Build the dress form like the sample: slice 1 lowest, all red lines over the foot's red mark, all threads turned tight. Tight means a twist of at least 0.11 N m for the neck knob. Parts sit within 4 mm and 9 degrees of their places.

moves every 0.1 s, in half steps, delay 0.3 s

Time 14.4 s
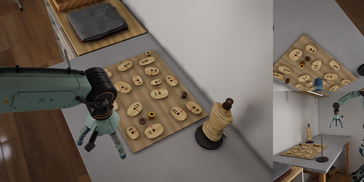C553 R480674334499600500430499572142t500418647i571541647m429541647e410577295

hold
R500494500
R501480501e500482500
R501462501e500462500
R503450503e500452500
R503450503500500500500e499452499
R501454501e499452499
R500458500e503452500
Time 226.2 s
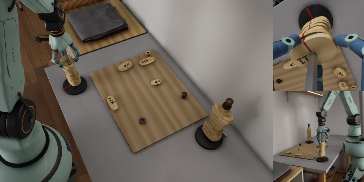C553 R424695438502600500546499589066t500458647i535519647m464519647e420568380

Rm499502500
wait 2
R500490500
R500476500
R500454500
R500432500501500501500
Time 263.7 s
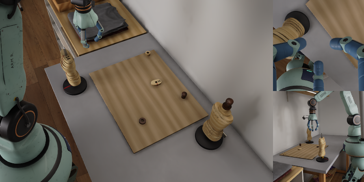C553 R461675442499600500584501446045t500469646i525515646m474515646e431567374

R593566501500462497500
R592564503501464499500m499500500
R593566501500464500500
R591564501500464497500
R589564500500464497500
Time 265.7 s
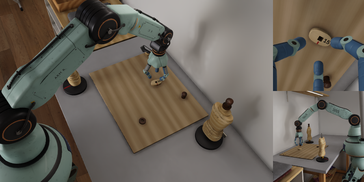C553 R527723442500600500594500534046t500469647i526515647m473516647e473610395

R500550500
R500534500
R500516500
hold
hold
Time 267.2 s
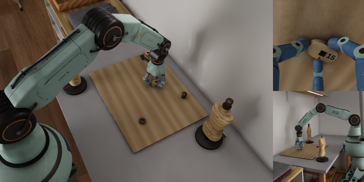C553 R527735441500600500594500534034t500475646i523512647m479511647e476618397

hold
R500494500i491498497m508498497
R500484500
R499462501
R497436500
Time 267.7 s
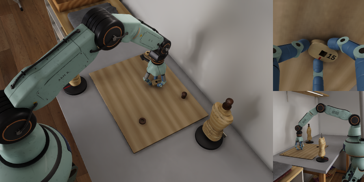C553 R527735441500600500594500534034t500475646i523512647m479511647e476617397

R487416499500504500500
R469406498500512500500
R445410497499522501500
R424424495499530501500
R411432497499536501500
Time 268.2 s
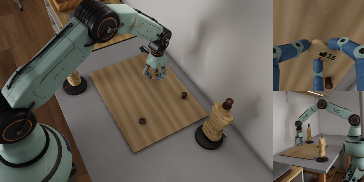C553 R522715441501600500596499528034t500476646i523513647m479511647e470604393

R405436497499538501500t500502499m509499497
R404438496499538501500
R405442494499538501500
R405440497499538501500t500502500i491498497
R402438497499538501500
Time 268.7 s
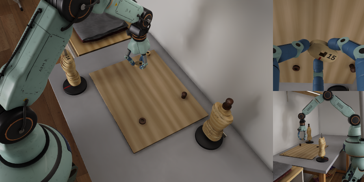C553 R498696440501600499600499495034t500476646i523513647m479512647e454584387

R404440496499538501500
R407440496499538501500
R404438496499540501500
R405442497499538501500
R402446497499538501500t500501499
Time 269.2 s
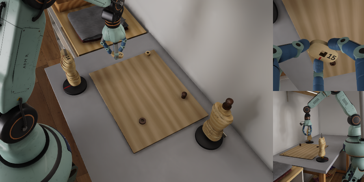C553 R474681439500600498593499463034t500476646i523513647m479512647e437570378

R401450496499538501500
R397452497499540501500
R397458497499538501500
R401464496499536501500
R408470497499532501500
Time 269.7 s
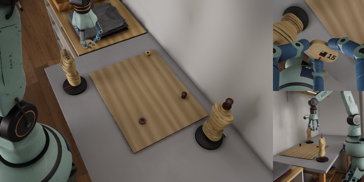C553 R444665438500600497571498429034t500475646i523513647m479512647e424563367

R429480498499526501500
R453488499499518501500
R475494500
R493498502500502500500
hold
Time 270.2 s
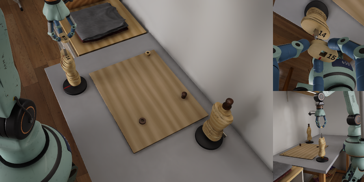C553 R426660438500600496553496415034t500475646i523513647m479512647e419561361

R500500500
hold
R499506501
R500518503499500501500
R501534504
R501548504499502501500
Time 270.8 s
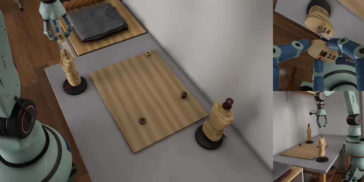C553 R425660438500600496552496415034t500475646i523513647m479512647e419561361

R500552503
R500544503
R500536500
R500534500t500501500
R500536500
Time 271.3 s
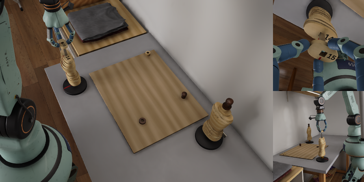C553 R425671439499600495551496414034t500475646i523513647m479512647e419563368

R500538500
R500538500m509498497
R499528501i493499498m507499498
R499518501t500501500i496499499m503499499
Rt500499500i500499500m500499500
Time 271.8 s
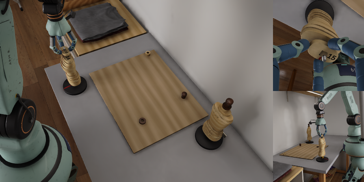C553 R425681439499600495551496414034t500475646i523513647m479512647e420565373

Rt500497500i502501500m498501500
Rt500495500i503502500m497502500
Rt500494500i505503499m494504499
hold
Ri502502500m496502500
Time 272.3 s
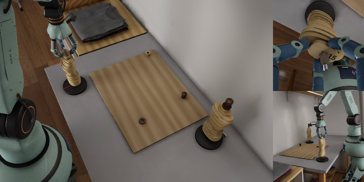C553 R425683439499600495551496414039t500473646i525514647m477513647e420565375

Rt500499500
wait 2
R500488500
R500474500503500500500
R500452497
R503430497504500499500
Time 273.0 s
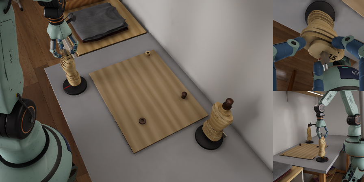C553 R425682439499600495551496414049t500468646i528516647m472516647e420565374

R511414503504500499500
R526414508504498499500t500504501i495497500m505498500
R558454518504496499500
R587500528503496500500t500505500i495497500m505498500
R601532534500494500500i497498499m503498499
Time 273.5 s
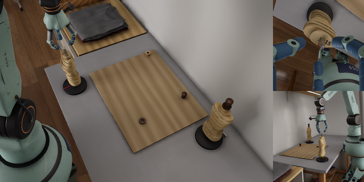C553 R426666439500600499551499414049t500468646i528516647m472516647e419561363

R598544534499494499500t500506498i493496498m507496498
R594550530499494499500t500502499i497498499m502498499
R592554528501494499500t500505498i494497498m505497498
R592560528501494499500t500498501i503501501m498501501
R590564528500494497500t500498501
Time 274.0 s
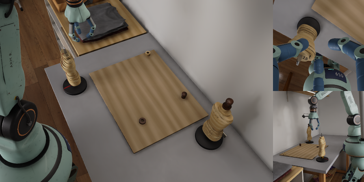C553 R450669447499600500555500417032t500476646i520512646m479512646e428566375

R588566530500494497500
R588564530501494499500
R587562528501494499500
R587564528501494499500
R588564530501494499500
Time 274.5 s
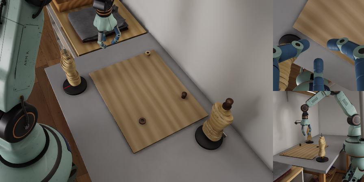C553 R474685454500600500560500420034t500475646i522512646m478512646e441579389

R590564528501494499500
R587562528501494499500
R587564528501494499500
R587564528500494497500
R584562528500494497500
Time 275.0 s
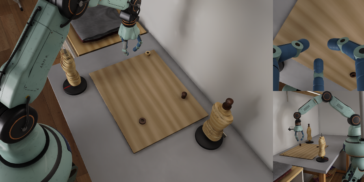C553 R499702461499600500564500424035t500475646i522512647m478513646e457598400

R575554526501494499500
R565548522501496499500
R544532515501498499500
R527520510501498499500
R511508505
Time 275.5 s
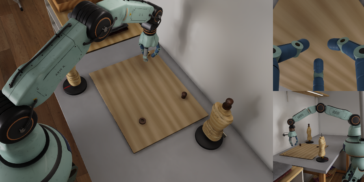C553 R521718468499600500569500427035t500475646i522512647m478513646e469626407

hold
R500500500
hold
hold
B502504500
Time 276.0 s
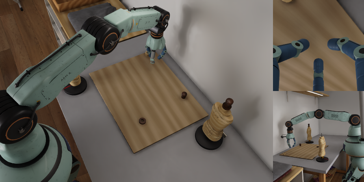C553 R526722470500600500569500428035t500475646i522512647m478513646e471633408

B506512500
B510520500
B513526500
B516530500
B516530500
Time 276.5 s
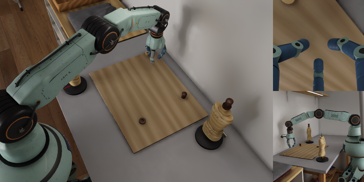C553 R525721473500600501569501428035t500475646i522512647m478513646e469633412

B515528500
B512524500
B509518500
B505509500
hold
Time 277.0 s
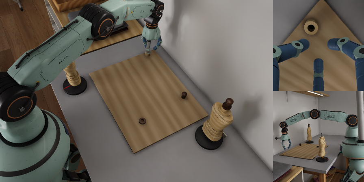C553 R520722490500600500569500428035t500475646i522512647m478513646e464633429

hold
hold
hold
hold
hold
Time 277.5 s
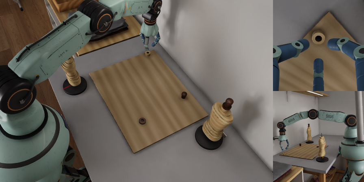C553 R519722494500600500569500428035t500475646i522512647m478513646e464633431

hold
R500508500
R500518500
R500532500
R500542500
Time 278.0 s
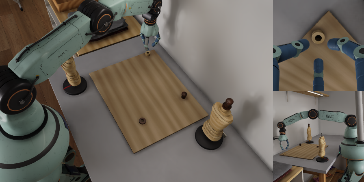C553 R519722494500600500569500428035t500475646i522512647m478513646e464633432

R499548499
R500542500
R500530500
R500520500
R500510500
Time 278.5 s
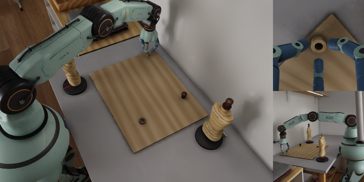C553 R519733494500600500569500428035t500475646i522512647m478513646e464640432

hold
hold
Rt500504500i496498500m504498500
hold
Rt500504500i496498500m504498500
Rt500504500i495498500m504498500
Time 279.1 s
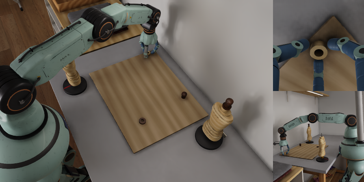C553 R519736494500600500569500428034t500475646i522512647m479512646e465642433

Rt500504500i495498500m504497500
Rt500501499i498499499m502499499
Rt500504498i494496497m506496497
Ri494496496
hold
hold
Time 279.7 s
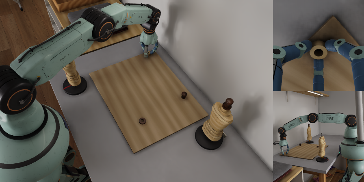C553 R519735494500600500569500428026t500479647i518510647m482510647e465642433

R500490500
R500476500
R500452500
R497432497
R484414490
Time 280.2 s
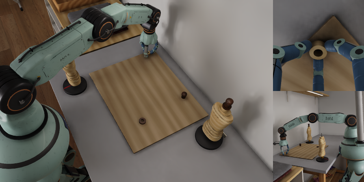C553 R519734494500600501569500428025t500479646i517510646m482510646e464640432

R467408479
R449418467
R431430456499498501500
R423440450
R420444447499498501500
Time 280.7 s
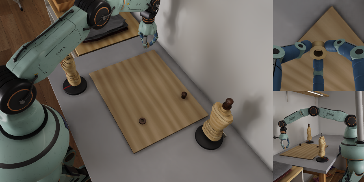C553 R514714491500600501569500428025t500479646i517510646m482510646e459615428

R421446449
R420446450i495498498m506497497
R420444450499498501500
R420446450
R420446450
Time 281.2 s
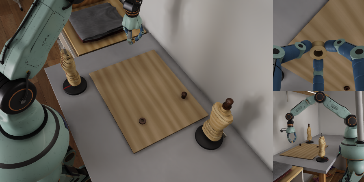C553 R490696476501600501570500429025t500479646i517510646m483510646e445587416

R421446452499498501500
R420444450
R420444450
R420446450
R420450450499498501500
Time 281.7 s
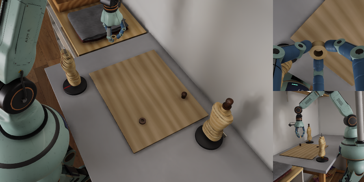C553 R471683464501600501572500430025t500479646i518510646m483510646e430570400

R419452449
R417454447
R416458449
R416462449499498501500
R424470454
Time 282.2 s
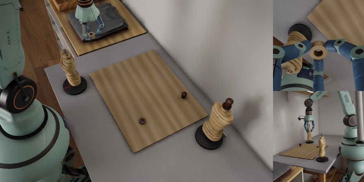C553 R448669450501600501572500431025t500479646i518510646m483510646e415560379

R437476461
R456484474
R473490485
R489496495
hold
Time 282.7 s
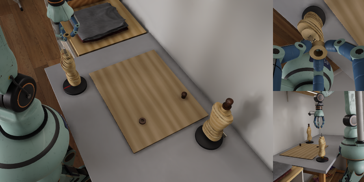C553 R429660437501600501573500432025t500479646i518510646m483510646e408557361

hold
R499510501
R496522501
R497536503
R497546503t500505498i496497499m505497498
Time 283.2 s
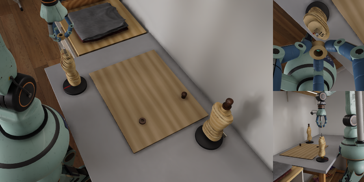C553 R426660436501600500573500432025t500479646i518510646m483510646e408557361

R497546503500500503500
R499538501
R500532500500500500500
R500528500i494497497
R500530500
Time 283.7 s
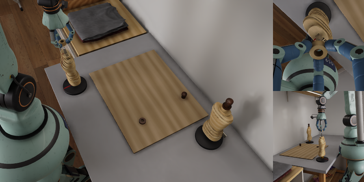C553 R425670437499600500573500432025t500480646i518510647m483510646e410558368

R500528500
R500524500
R499520501t500503499i496498499m504497499
R499512501t500501500i499499500m501499500
Rt500498500i501500500m499500500
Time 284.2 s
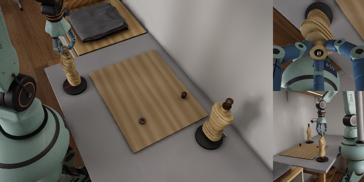C553 R426678437500600500573500432025t500480646i518510646m483510646e411558373

Rt500496500i503501499m498501499
Rt500495500i504502499m496502499
Ri503501500
hold
Rt500499500i501501500
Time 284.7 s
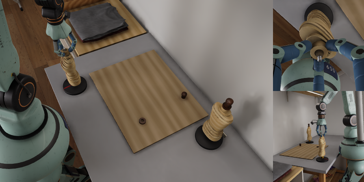C553 R425680437500600500573500432029t500478646i520511646m481512646e412558374

R499498499t500499500i501501500
R499490499m499500500
R500478500
R500456500t500499500
R501438499
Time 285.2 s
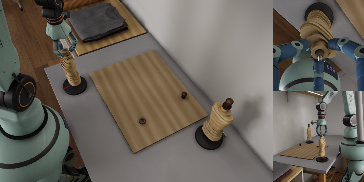C553 R425679437500600500573500432036t500474646i523513646m478513646e411558373

R501428499
R500430500
R500448500
R500472500
R500486500
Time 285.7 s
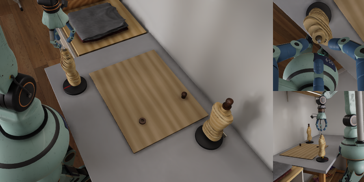C553 R425663437500600500573500432037t500473646i523513646m477513646e409557362

hold
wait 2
Rt500497501i502502501m497501501
Rt500484505i514508505m486508505
Rt500469505i531518505m469518505
Rt500454501i540523501m461523501
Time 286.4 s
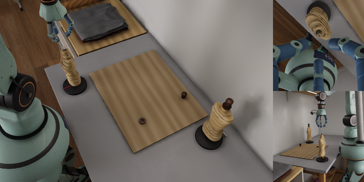C553 R425659437500600500573500432037t500473646i523513646m477513646e408557360

Rt500461496i536521495m464521496
Rt500475495
Rt500489496i510506496
hold
hold
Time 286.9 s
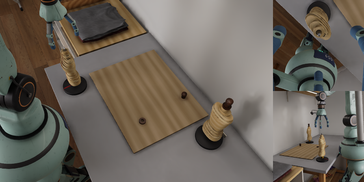C553 R425659437500600500573500432134t500424649i565537649m435537649e408557360

hold
R510504496t500504501i497498500m503498500
R522508488t500514501i490494500m510494500
R541514475t500513500i490494500
R559518465t500510499i491494499m509495499
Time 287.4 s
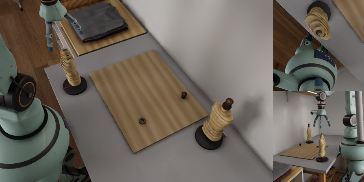C553 R426659436500600500573500432142t500418646i571541647m429541647e408557360

R577526455t500506499i491495499m509495499
R587532451500502497500t500505500i490494500m509495500
R588542449t500505500i489494500m510494500
R584554451499502499500t500506500i489494500m511494500
R579562454t500507500i489494500m510494500
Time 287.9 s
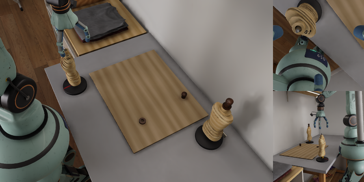C553 R441664428499600500573501432115t500434646i556532646m444533647e406557361

R577570455t500508500i489494499m510494500
R576570456t500508500i489494495m510494496
R576572456499502499500t500509500i490494491m510494493
R576572456t500509500i489493487m511494488
R576572456t500510498i491495491m511494490
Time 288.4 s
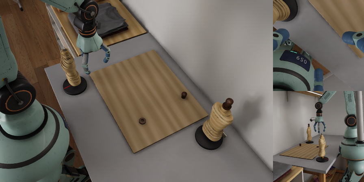C553 R462680414499600501572501431084t500444647i540523646m458524647e417559373

R576572456500502497500t500512493i497498495m504498494
R576572456t500512490i497499499m503498497
R576572456t500512488m502499498
R576572456t500508495i497498499m501499499
R574570458t500501501i495497497m504497497
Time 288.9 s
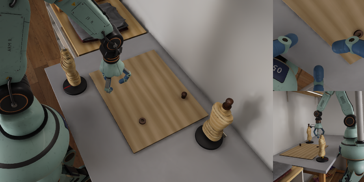C553 R483700402499600501571501429053t500460642i527515633m473516634e440567382

R574570458499502499500t500498502i500500499m501499500
R567562462t500501497i501501500
R557556467500502497500t500503496
R539538477t500501498i498499500m503499499
R524522487t500502499i501500501m500501500
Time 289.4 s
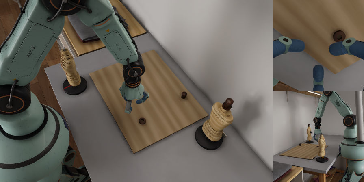C553 R502719390499600500570501428043t500467637i523514631m475514632e463581382

R511510494m499500500
Rm499501501
hold
hold
R500510500
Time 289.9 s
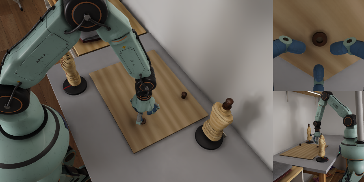C553 R510726386500600500569501428042t500471633i525514633m475514632e469586380

R501522499
R503538500
R503548500
R501546499
R501536499
